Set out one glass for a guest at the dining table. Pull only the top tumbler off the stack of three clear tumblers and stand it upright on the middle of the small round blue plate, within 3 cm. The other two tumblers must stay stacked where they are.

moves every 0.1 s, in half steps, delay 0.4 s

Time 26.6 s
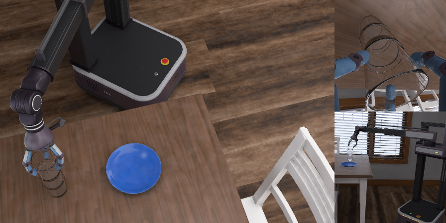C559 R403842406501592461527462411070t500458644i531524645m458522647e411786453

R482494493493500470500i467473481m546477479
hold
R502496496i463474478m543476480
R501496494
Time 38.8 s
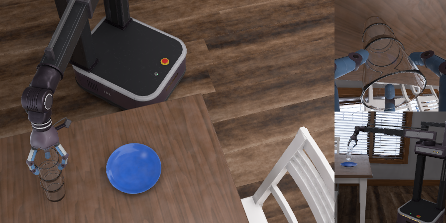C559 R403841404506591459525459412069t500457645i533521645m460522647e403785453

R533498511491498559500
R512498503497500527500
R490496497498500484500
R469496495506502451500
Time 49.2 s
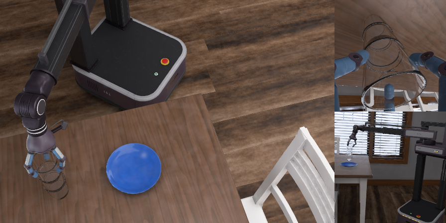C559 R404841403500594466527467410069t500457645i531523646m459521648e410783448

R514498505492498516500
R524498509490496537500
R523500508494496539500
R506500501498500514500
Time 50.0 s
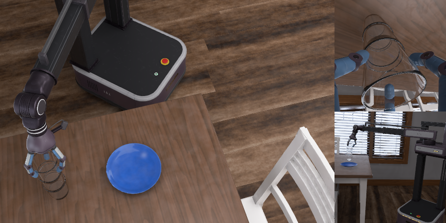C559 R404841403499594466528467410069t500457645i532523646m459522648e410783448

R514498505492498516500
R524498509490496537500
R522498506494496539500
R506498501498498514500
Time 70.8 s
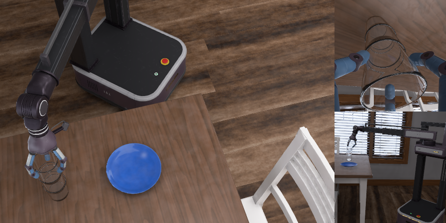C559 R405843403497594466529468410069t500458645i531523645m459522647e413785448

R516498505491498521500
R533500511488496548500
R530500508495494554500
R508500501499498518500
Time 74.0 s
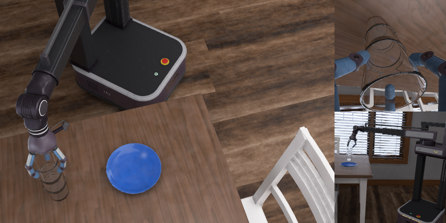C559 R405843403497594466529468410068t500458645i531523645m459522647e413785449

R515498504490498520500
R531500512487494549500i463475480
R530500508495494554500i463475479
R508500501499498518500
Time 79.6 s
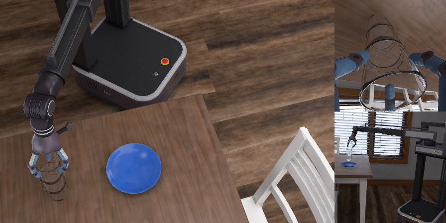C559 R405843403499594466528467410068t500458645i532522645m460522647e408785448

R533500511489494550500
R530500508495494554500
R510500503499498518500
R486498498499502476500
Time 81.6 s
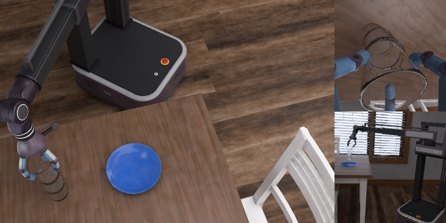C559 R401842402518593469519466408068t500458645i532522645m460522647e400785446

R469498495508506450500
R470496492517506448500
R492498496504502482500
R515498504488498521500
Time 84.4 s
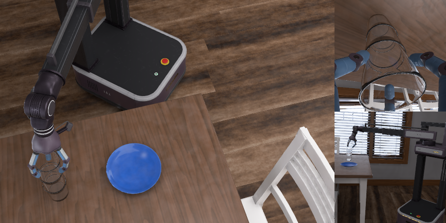C559 R405843403498594465528467410068t500458645i531522645m460522647e409785449

hold
R498496501499500496500
R496498501503500488500
R489498498507500480500
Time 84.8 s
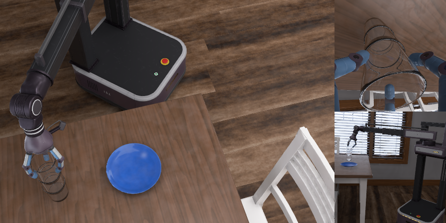C559 R403842403509593465523464410068t500458645i531522645m460522647e404785449

R483498497514502475500
R486498498513502478500
R502500503501500502500
R519500509487498529500
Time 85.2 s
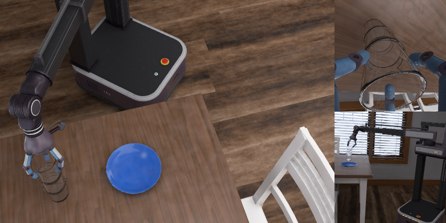C559 R402842403513593466521464409068t500458645i531522645m460522647e400785447

R533502511488494551500
R529502509495494554500
R508500501499498518500
R486498498499502476500
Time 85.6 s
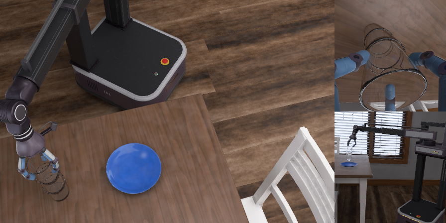C559 R402842403515594468520466408068t500458645i532522645m460522647e400785446

R466498495509506449500
R470498492517506448500
R492500496504502482500
R515500504488498521500
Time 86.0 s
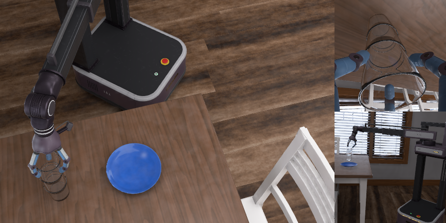C559 R405843403499594466528467410068t500458645i531522645m459522647e409785449

R531500512487494549500
R529502506495494554500
R507500500499498518500
R485498496499502476500
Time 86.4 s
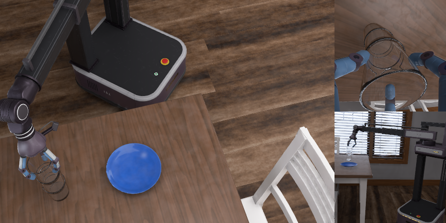C559 R401843402518593469518466408068t500458645i532522645m460522647e400785447

R466498495509506449500
R470496492517506448500
R492498496506502481500
R515498504490498520500
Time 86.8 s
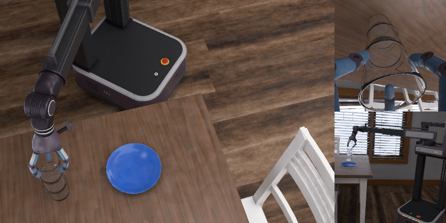C559 R405843403499594465528467410068t500458645i531523645m459522647e409785449

R533500511487494549500
R530502508495494554500
R508500501499498518500
R486498498499502476500
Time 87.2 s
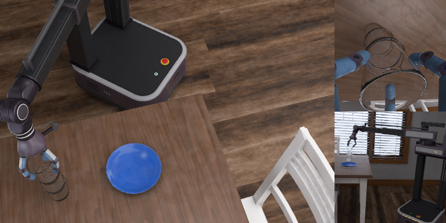C559 R401843402518593469518466408068t500458645i532522645m460522647e400785446

R468498494509506449500
R470498492517506448500
R492498496504502482500
R515498504488498521500
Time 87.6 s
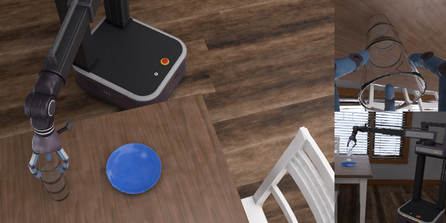C559 R404843403502594466526466410068t500458645i531522645m460522647e409785449

R533502511487494549500
R530502508496494552500
R508500501497498517500
R486496498498502474500
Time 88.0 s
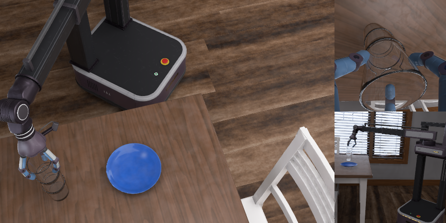C559 R401842402517594469518466408068t500458645i532522645m460522647e400785447

R468498494509506449500
R471496491518504450500
R492498496505502484500
R514498505488498521500
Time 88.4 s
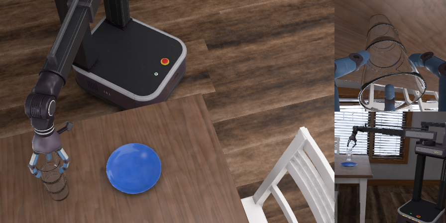C559 R405843403498594465528467410068t500458645i531523645m459522647e409785449

R531502512487494549500
R530502508496494552500
R510500500497498517500
R486496498498502474500
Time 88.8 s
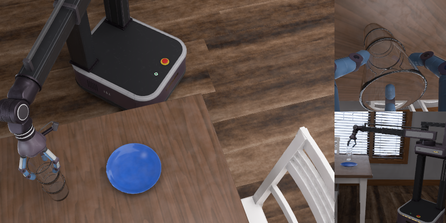C559 R401842402517594469518466408068t500458645i532522645m460522647e400785447

R468498494508506447500
R471496491517506448500
R492498493505502484500
R515498504489498523500
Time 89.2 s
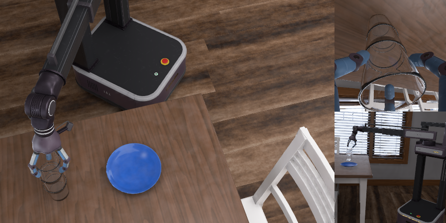C559 R405843403499594465528467410068t500458645i531522645m459522647e409785449

R533500511487494549500
R530500508496494552500
R508500501497498517500
R486498498498502474500
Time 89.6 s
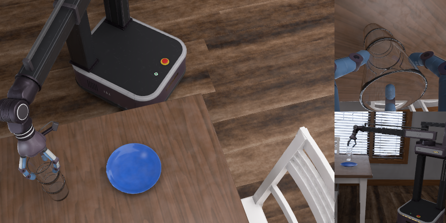C559 R401843402518594469518466408068t500458645i532522645m460522647e400785446

R468498494508506450500
R471498491518504450500
R492498496505502484500
R514498505488498521500
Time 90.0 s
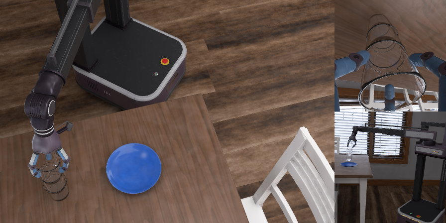C559 R405843403499594466528467410068t500458645i531522645m460522647e409785449

R531500512487494549500
R532500506496494552500
R510500500499498518500
R486498498498502474500
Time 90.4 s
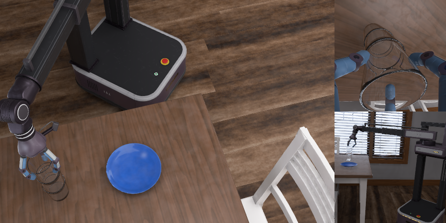C559 R402843403514594468520465408068t500458645i532522645m460522647e400785447

R468498496507506448500
R471496491517506448500
R494498495505502484500
R515498504489498523500
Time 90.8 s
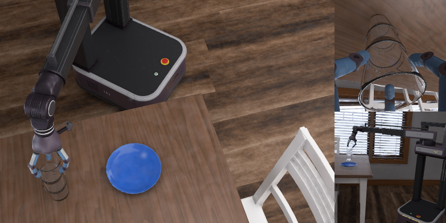C559 R405843403498594466528468410068t500458645i531522645m460522647e409785449

R533500511487494549500
R530500508496494552500
R508500501497498517500
R486498498498502474500
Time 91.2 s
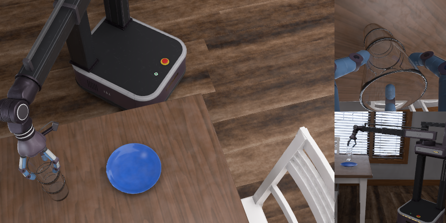C559 R401843402518594469518466408068t500458645i532522645m460522647e400785447

R466498495508506450500
R471496491518504450500
R494498495505502484500
R515498504488498521500
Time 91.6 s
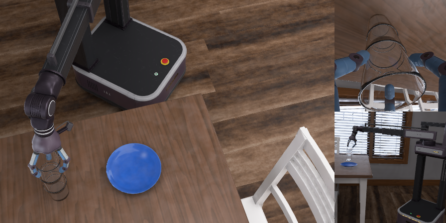C559 R405843403499594465528467410068t500458645i531522645m460522647e409785449

R533500511487494549500
R530500508495494554500
R508500501497498517500
R489496498496502478500
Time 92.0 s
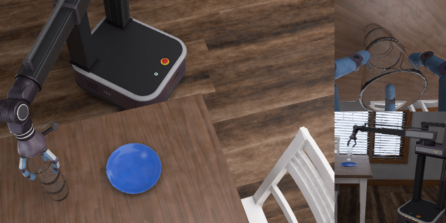C559 R402843403514594468520466408068t500458645i532522645m460522647e400785446

R479496498496502468500i465474480
hold
R502496499498500494500
hold
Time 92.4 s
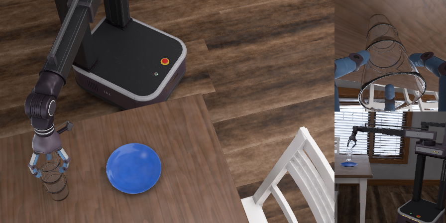C559 R405843403499594465528467410068t500458645i531522645m460522647e409785449

hold
hold
R501498502
R498498501501500494500
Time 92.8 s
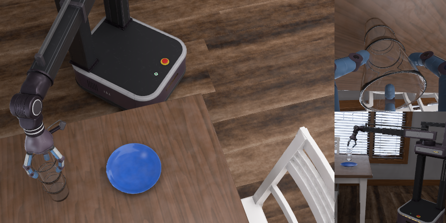C559 R403842403509593465523464410068t500458645i532522645m460522647e404785449

R492500499507502485500
R486500498513502478500
R483500497517502473500i464476480m540476483
R493502500509502489500
R509502506492500516500
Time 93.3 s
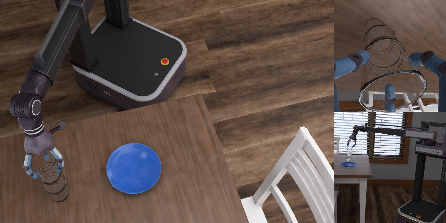C559 R403842403511593466522464409068t500458645i532522645m460522647e402785448

R525502511487496539500
R521502509490496534500
hold
R500502500
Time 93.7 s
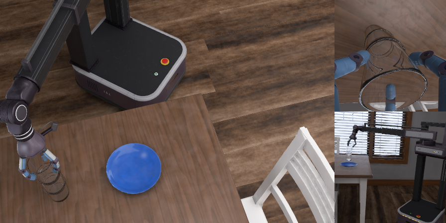C559 R401842402520594471517468407068t500458645i532522645m461523647e398785445

hold
hold
R500502500
hold
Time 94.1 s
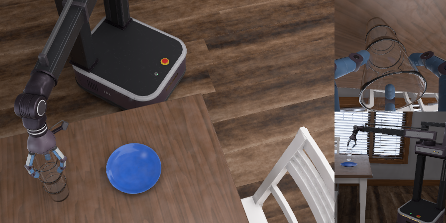C559 R403843403505594466525466409068t500458645i531522645m460522647e407785448

R503502500502498513500
R508504501507496530500
R504504499507496522500
R489502498502500489500
R470502497505506459500
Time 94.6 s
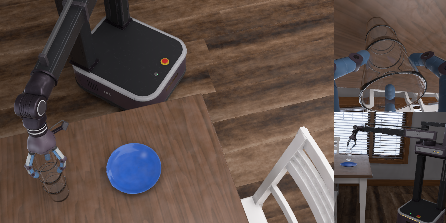C559 R404843403504594466525466409068t500458645i531523645m460522647e408785448

R464502494517508445500
R480502493515504467500
R500504500498498504500
R521504509488494538500
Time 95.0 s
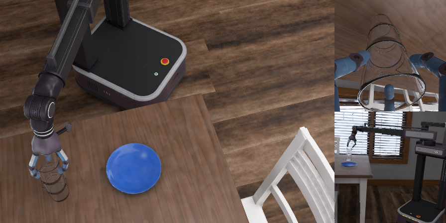C559 R404843403502594467527468409068t500458645i530523645m459522647e406785447

R531504509494492556500m539474483
hold
R496502498500502497500
R473500497504506462500
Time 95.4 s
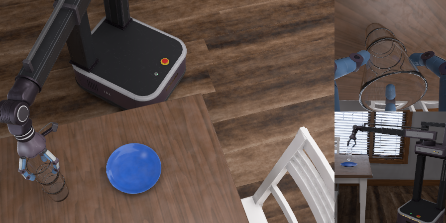C559 R401843403514594470521467408068t500459645i532523645m460523647e402785446

R464500494515508447500i466474481m542476482
R480502493
R502502499500500503500
R523504508488494538500
